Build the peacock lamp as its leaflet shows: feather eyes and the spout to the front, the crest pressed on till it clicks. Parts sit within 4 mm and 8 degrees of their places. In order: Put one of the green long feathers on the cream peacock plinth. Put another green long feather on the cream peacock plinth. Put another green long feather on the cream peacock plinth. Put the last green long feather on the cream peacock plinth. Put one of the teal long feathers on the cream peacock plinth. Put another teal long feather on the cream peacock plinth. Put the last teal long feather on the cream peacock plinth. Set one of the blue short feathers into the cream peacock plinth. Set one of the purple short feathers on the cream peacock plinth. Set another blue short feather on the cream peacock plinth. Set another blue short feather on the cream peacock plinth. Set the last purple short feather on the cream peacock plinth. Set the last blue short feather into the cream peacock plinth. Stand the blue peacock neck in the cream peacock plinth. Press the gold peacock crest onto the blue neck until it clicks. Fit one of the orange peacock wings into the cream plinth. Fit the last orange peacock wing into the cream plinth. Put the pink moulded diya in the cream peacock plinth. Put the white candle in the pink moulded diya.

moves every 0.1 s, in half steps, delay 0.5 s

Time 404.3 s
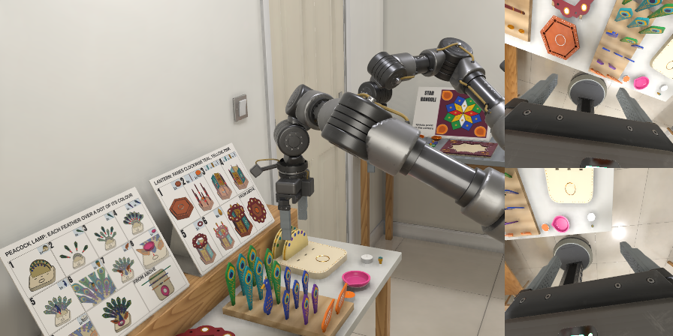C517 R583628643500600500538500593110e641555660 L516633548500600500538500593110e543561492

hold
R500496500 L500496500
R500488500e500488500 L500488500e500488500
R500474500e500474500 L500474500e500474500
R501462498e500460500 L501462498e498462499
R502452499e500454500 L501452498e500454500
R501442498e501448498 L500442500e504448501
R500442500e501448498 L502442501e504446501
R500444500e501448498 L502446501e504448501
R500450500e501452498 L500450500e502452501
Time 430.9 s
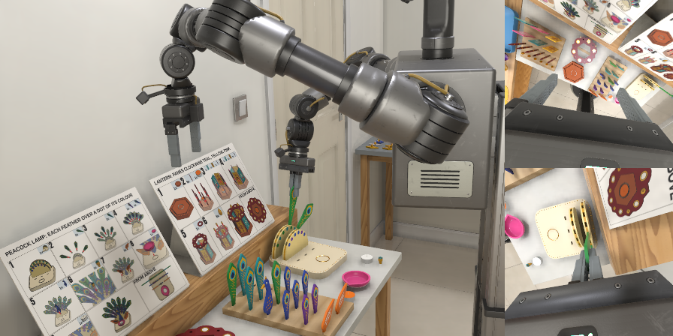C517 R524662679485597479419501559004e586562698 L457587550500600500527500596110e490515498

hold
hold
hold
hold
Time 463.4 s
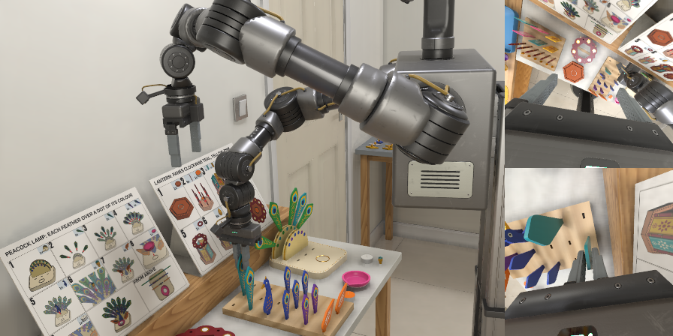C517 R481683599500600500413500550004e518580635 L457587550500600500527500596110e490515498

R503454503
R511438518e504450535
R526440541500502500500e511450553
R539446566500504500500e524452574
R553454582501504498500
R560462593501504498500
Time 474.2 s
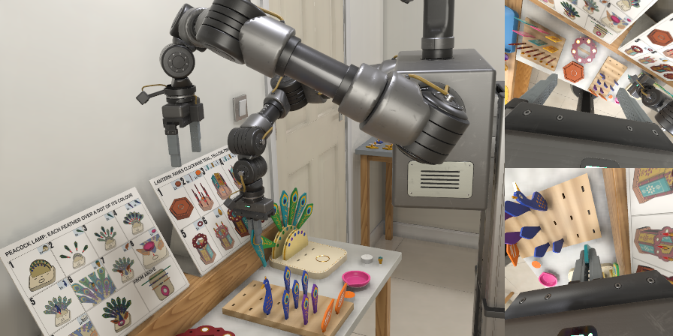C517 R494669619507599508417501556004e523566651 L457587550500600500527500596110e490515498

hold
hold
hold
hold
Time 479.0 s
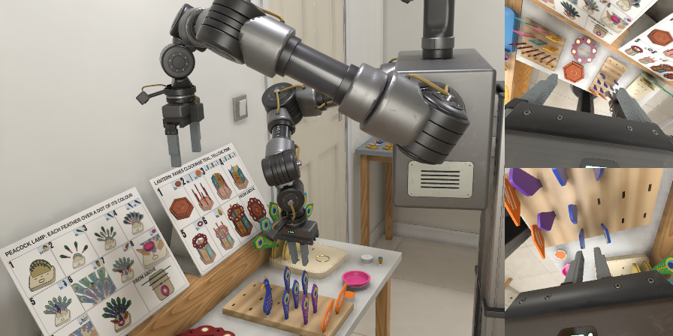C517 R523680591509598516414500550020e516577630 L457587550500600500527500596110e490515498

hold
hold
hold
R501520504
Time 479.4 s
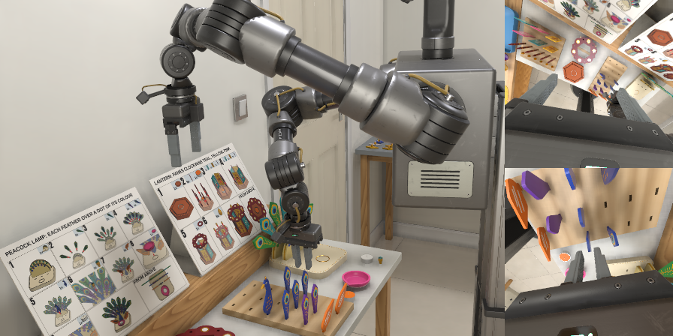C517 R523680590508599515413500550020e516578630 L457587550500600500527500596110e490515498

R504540507
R506548508
R503538505
R501522502500500500500
hold
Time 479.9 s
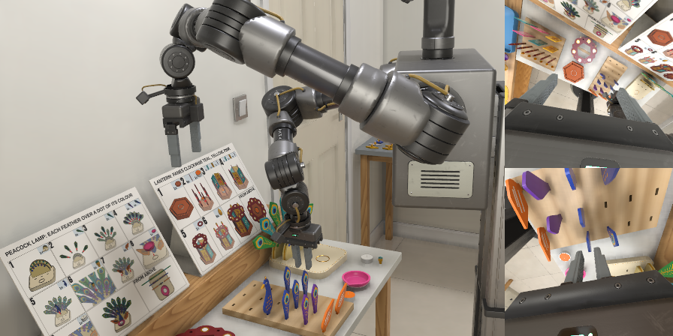C517 R523680590508599515413500550020e516579630 L457587550500600500527500596110e490515498

hold
R500500500500500500480
hold
hold
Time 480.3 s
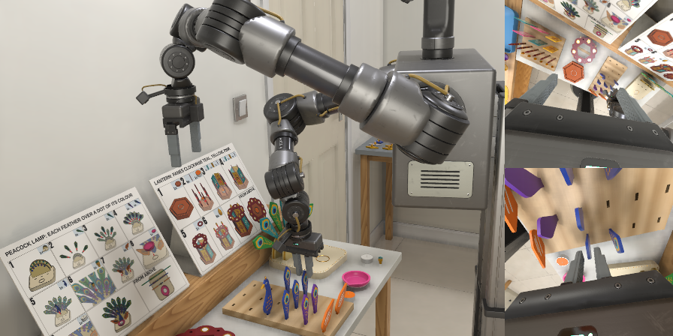C517 R524689591509599515413500550020e518585630 L457588550500600500527500596110e490515498

hold
hold
hold
hold
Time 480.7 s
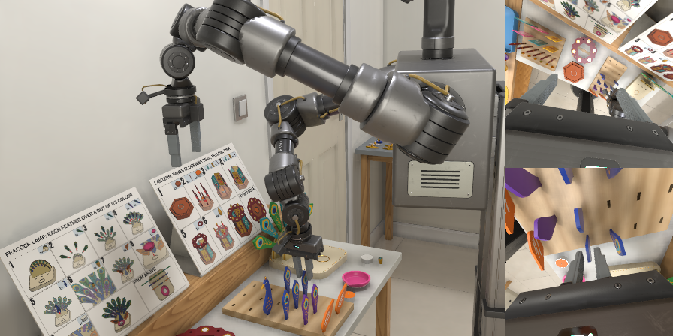C517 R524689592509598515413500550009e518585630 L457587550500600500527500596110e490515498

hold
R502476501
R501454504
R504444522495500503500
R509452547490502507500e517456576
R517466578485502510500e542466619
R519480599481504513500e567472647
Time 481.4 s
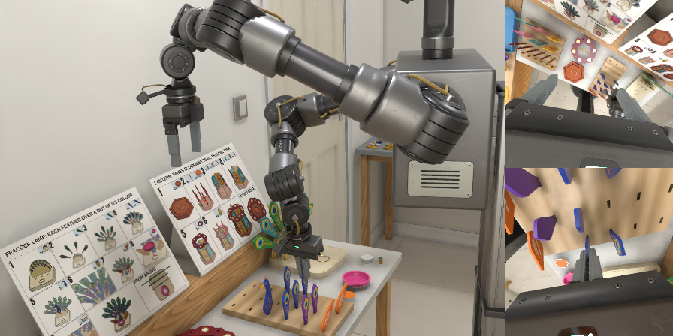C517 R524689592509598515413500550004e517584630 L457587550500600500527500596110e490515498

R522492609479504515500
R522496611479504515500
R524498609477502514500
R524500609477502516500
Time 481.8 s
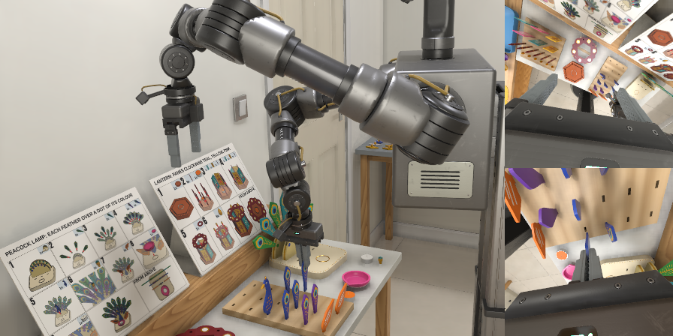C517 R525679597505599511414499551004e520576644 L457588549500600500527500596110e490515498

R525502607476504518500e680494626
R523502607476504518500e679492599
R522500609474504517500e676490575
R522500609473502519500e670492554
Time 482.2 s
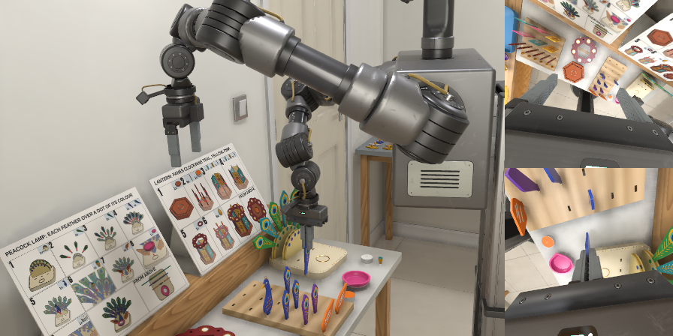C517 R529677618497600497415499553004e542574674 L457588550500600500527500596110e490515498

R522498609473502519500e651496534
R522498609474504517500
R522496609475504515500
R522496609475504515500
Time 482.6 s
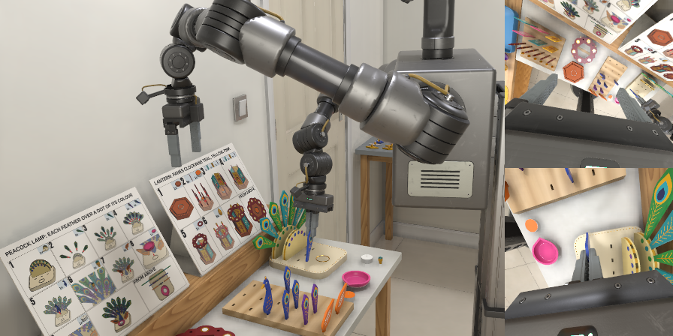C517 R534678639486597481416498555004e576573695 L457587550500600500527500596110e490515498

R520496604475502515500
R519496597477502516500
R517496578482502511500
R513498556487502509500
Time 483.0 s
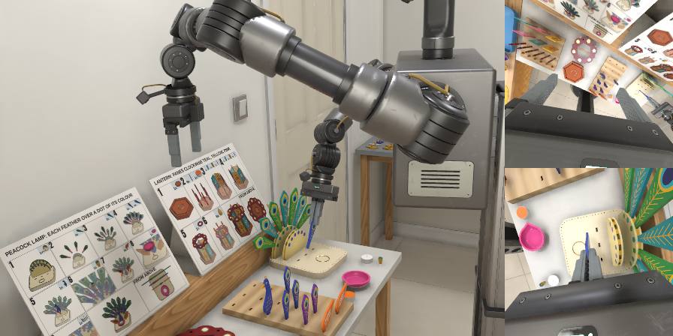C517 R538677660474590465418498557004e601572700 L457587550500600500527500596110e490515498

R507498527493500504500
hold
hold
hold
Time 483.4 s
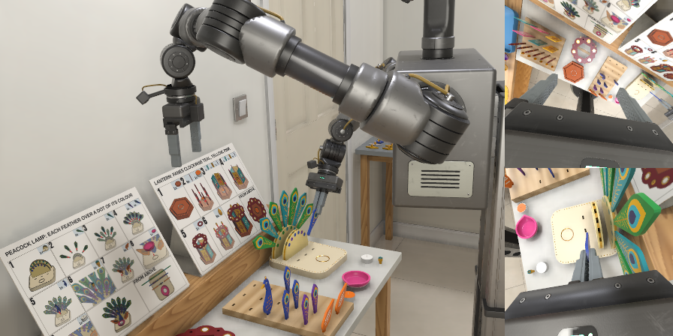C517 R542677680464580451419499558004e608572700 L457587550500600500527500596110e490515498

R500500500
hold
hold
hold
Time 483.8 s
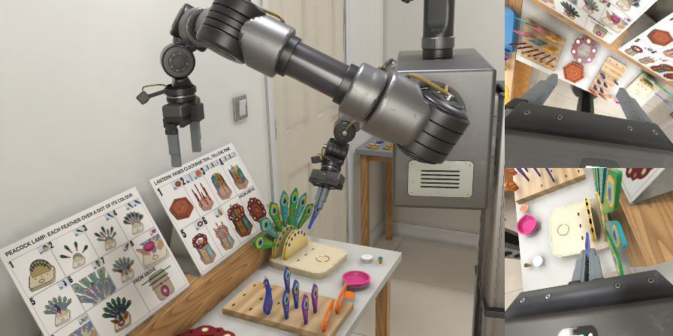C517 R543676685462577448419500559004e608573700 L457587550500600500527500596110e490515498

hold
R487504502500502500500
R476510505
R473512500
R481512492
R488510490
R495508490
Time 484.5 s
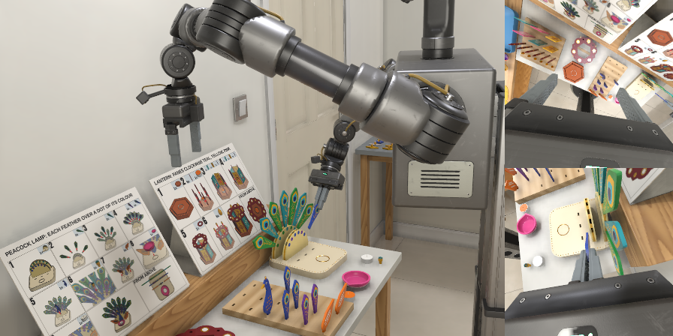C517 R543676685462577448419500559004e608573700 L457587550500600500527500596110e490515498

R497504495
R499502498
hold
hold
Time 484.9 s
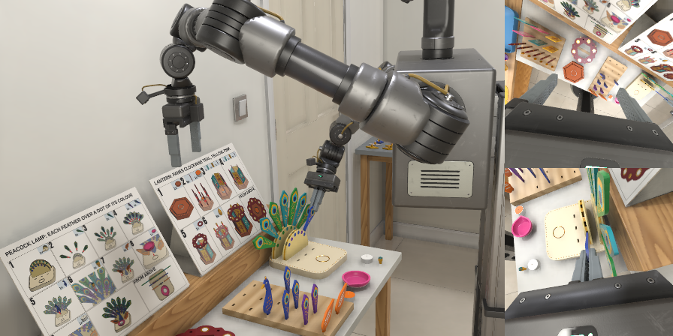C517 R539679685462577448419500559004e604575699 L457588550500600500527500596110e490515498

R495506494
R493510490
R491512487
R493510490500500500516
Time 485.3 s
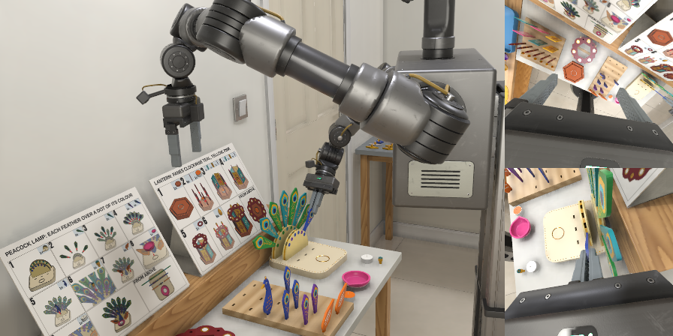C517 R538680684462577448419500559004e603575699 L457587550500600500527500596110e490515498

R494508492
hold
hold
hold
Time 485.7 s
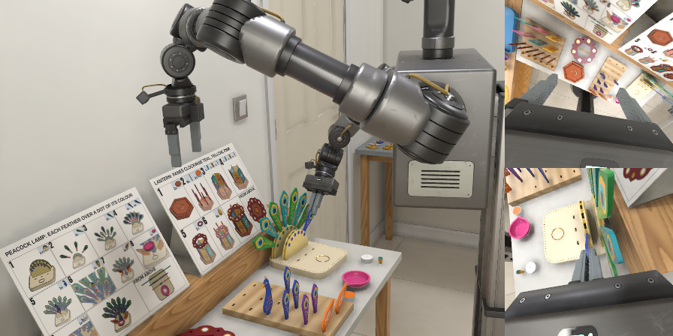C517 R537681683462577448419500559004e602577699 L457587550500600500527500596110e490515498

hold
R513476512
R523454515502500499500
R524448482512500493500
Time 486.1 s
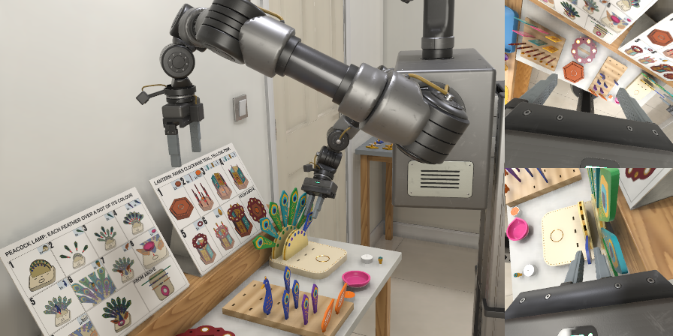C517 R536682682462577448419500559020e601577699 L457587550500600500527500596110e490515498

R514462431520496487500
R503478397526496483500e501476502
R495492388526496483500e470488502
R490500385525496485500
R490506386525496485500
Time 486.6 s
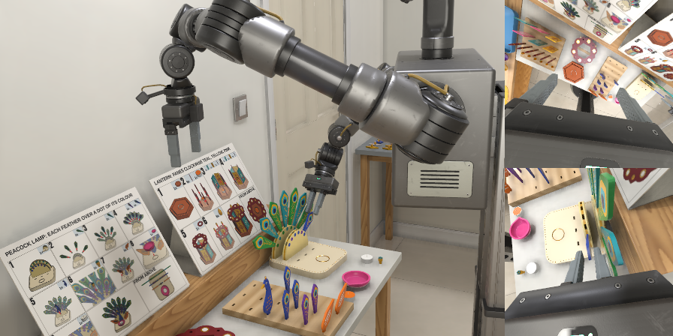C517 R540676683463579451420499559020e607572700 L457588550500600500527500596110e490515498

R487508388523496484500
R488510386521496485500
R486510385521496485500e351520462
R484508385520498487500e337518446
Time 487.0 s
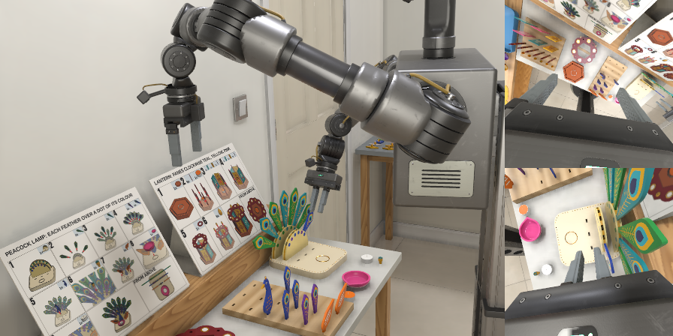C517 R540673665472589463418498557020e603570700 L457587550500600500527500596110e490515498

R482508384520498487500
R484510385519498487500
R484508385516496488500
R486508385516498488500
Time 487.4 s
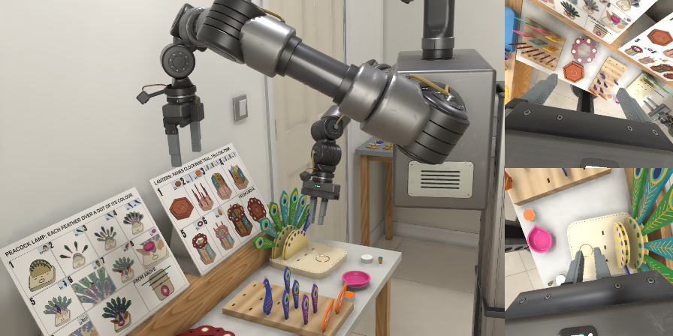C517 R538675643482595476417498555020e581574696 L457587550500600500527500596110e490515498

R486506383514498489500e362512351
R486506383514498489500e381508344
R486504383514498489500e403510340
R488506384514498489500e423512342
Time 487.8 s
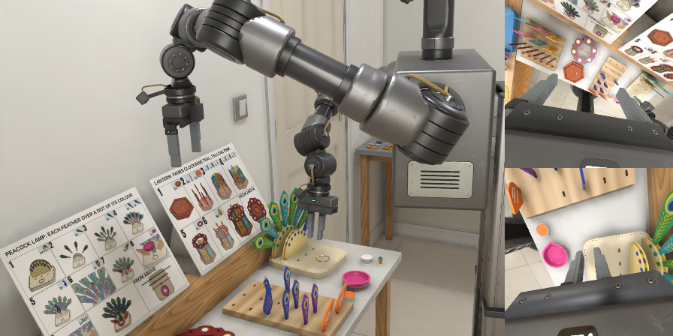C517 R534677621491599489415498553020e548578679 L457588550500600500527500596110e490515498

R489506388513498491500e441508347
R491508397510498493500
R491506416508498494500
R493506440506500495500
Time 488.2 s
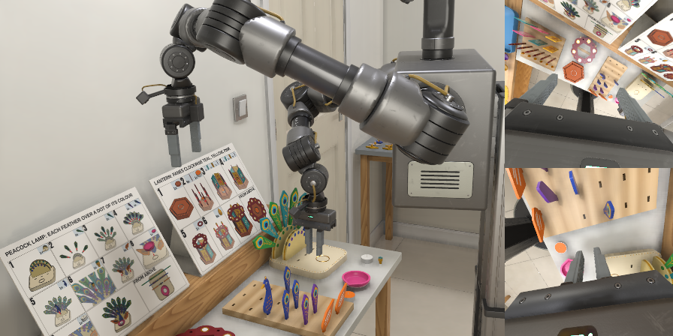C517 R531678598498600498414499552020e524580649 L457587550500600500527500596110e490515498

R494504469
R499502489
R500500500
hold
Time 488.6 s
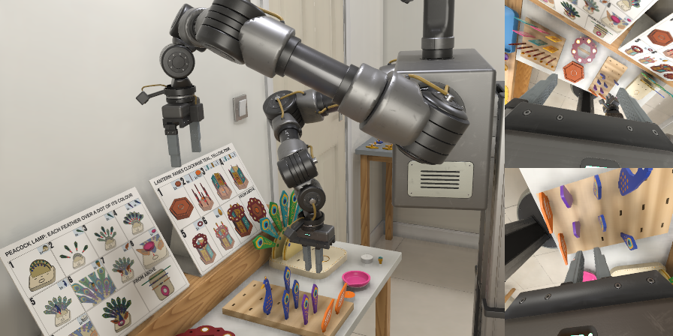C517 R529679577504600506414500550020e515582623 L457588550500600500527500596110e490515498

hold
hold
hold
hold
